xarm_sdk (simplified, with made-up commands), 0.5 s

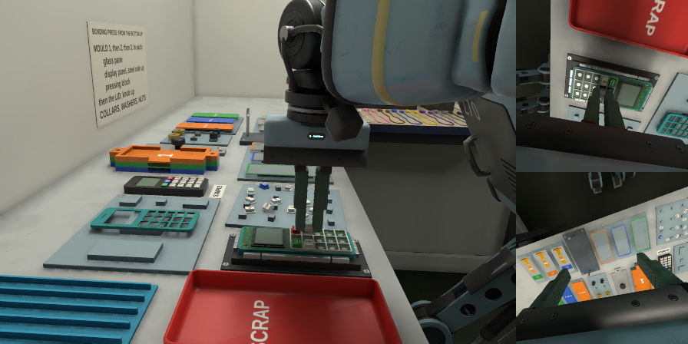R 409 -140 321, 0 0 -100, 0 100 0, 110. L 402 334 49, 0 0 -100, 100 9 0, 9. Base. Camera 399 785 250, 14 -94 -31, -99 -15 2
right.set_servo_cartesian([409.0, -139.5, 321.1, 180.0, 0.0, -180.0])
right.set_gripper_position(850)
left.set_servo_cartesian([401.9, 334.3, 49.4, 180.0, -0.2, 95.1])
left.set_gripper_position(68)
base.move(0.0, 0.0, 0.0)

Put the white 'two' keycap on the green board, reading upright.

right.set_servo_cartesian([409.1, -139.4, 321.2, 180.0, 0.0, -180.0])
left.set_servo_cartesian([402.1, 335.7, 42.3, 180.0, -0.3, 95.1])
left.set_gripper_position(58)
base.move(-0.1, 0.1, 0.0)
